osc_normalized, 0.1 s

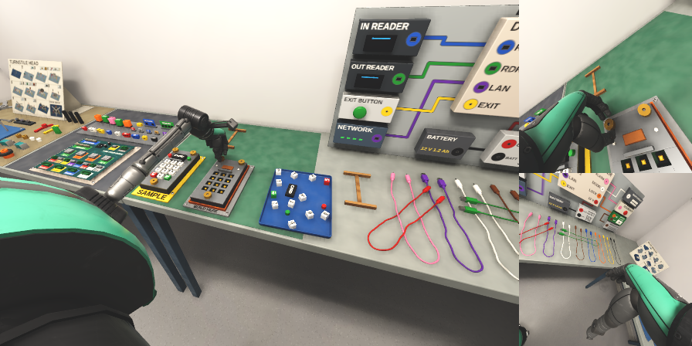R 289 -398 362, -1 1 -100, 94 -34 -1, 96, tips 15 -12 123, 21 106 124, 4 106 125, -13 107 122, -28 104 102. L 552 520 60, 0 -1 -100, -91 -41 0, 27, tips 15 -26 124, 24 -68 125, 7 -68 125, -10 -41 60, -22 -40 54. Base. Camera 96 47 505, 64 43 -64, 54 -84 -3

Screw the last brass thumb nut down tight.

[0.000, 0.000, 0.000, 0.000, 0.000, 0.000, -1.00, 0.000, 0.000, 0.000, 0.000, 0.000, 0.000, 0.000, 0.000, 0.000, 0.000, 0.000, 0.000, 0.000, 0.000, 0.000, 0.003, 0.000, -0.003, -0.004, -0.007, 0.347, 0.42, 0.000, 0.000, 0.000, 0.000, 0.000, 0.000, 0.000, 0.000, 0.000, 0.000, 0.000, 0.000, 0.000, 0.000, 0.000, 0.000, 0.000, 0.000]
